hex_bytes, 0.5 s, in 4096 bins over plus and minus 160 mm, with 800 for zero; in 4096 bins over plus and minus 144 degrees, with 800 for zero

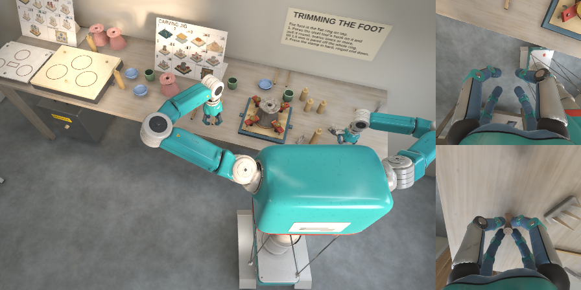R 631 1215 738, 0 100 0, 73 0 69, 18, tips 0 -16 122, 14 0 123, 0 15 123, -16 0 123. L -24 1008 741, 0 100 0, 72 0 69, 36, tips 0 25 123, 25 0 123, 0 -25 124, -24 0 123. Base. Camera 1256, 0 86 52, 100 0 0

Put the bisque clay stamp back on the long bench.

800800800800800800C388007E78068248007FF80081D7FF7EA8007FF800800800800800800B70800800800800800800800800800800800800800800800
